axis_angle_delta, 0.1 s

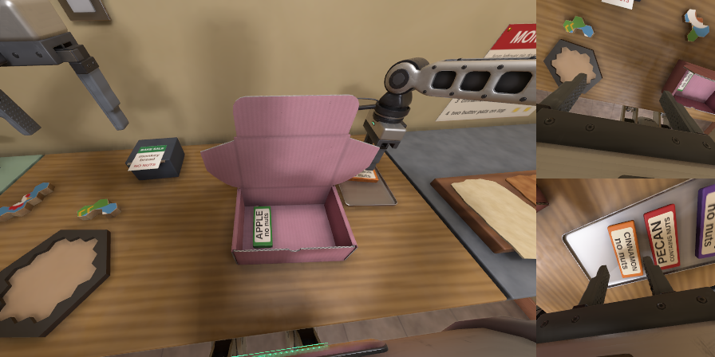R 464 -325 874, -9 2 -100, 97 -21 -9, 52. L 369 237 1081, 0 0 -100, 0 -100 0, 110. Base. Head -6 48. Camera 118 -8 1212, 66 -7 -74, -11 -99 0

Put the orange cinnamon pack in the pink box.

right position: 0.0 0.0 -0.9; rotation: -0.11 -0.99 0.00 2.0; gripper: 5.6
left position: 0.0 0.0 0.0
base: 0.0 0.0 0.0
